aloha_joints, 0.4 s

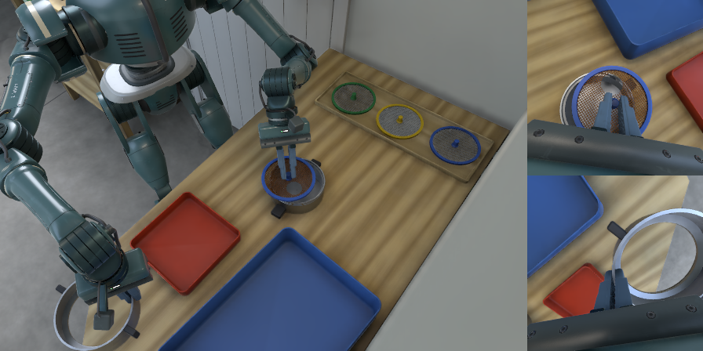R joints 91 32 -84 46 -94 96 -154, 618 -323 136, -1 -1 -100, -20 -98 1, 3. L joints 44 22 -37 106 -144 92 19, 543 91 96, 51 -26 -82, -46 -89 0, 11. Torso joints 355. Base. Camera 988 -226 879, -50 28 -82, 56 83 -6
[0.760, 0.379, -0.643, 1.851, -2.508, 1.601, 0.332, 0.10, 1.592, 0.553, -1.470, 0.801, -1.643, 1.672, -2.694, 0.03, 0.355, 0.000, 0.000, 0.000]

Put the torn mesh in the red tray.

[0.835, 0.192, -0.750, 1.752, -2.532, 1.600, 0.297, 0.08, 1.594, 0.552, -1.472, 0.802, -1.645, 1.674, -2.692, 0.00, 0.355, 0.000, 0.000, 0.000]
